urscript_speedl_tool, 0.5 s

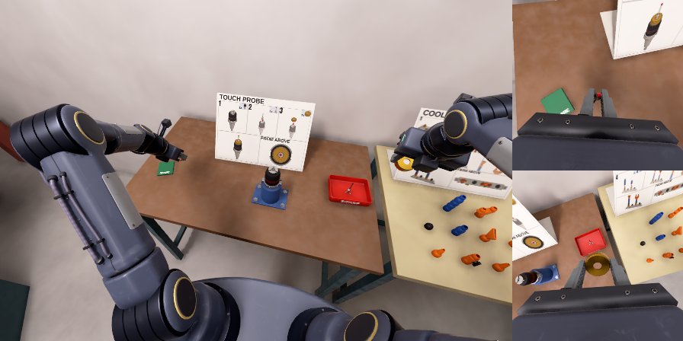R 376 385 346, 19 88 43, 89 3 -46, 45. L -307 625 594, 26 85 47, 87 0 -49, 12. Base. Head 10 50. Camera 743, 0 77 64, 100 0 0

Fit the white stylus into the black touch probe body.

speedl(in_tool([0.000, 0.001, 0.000, 0.00, 0.00, 0.00]), a=5) # right
rq_move(177) # right
speedl(in_tool([0.078, 0.224, -0.043, -0.10, 0.01, 0.15]), a=5) # left
rq_move(255) # left
set_base([0.000, 0.000, 0.000])
set_head([0.00, 0.00])
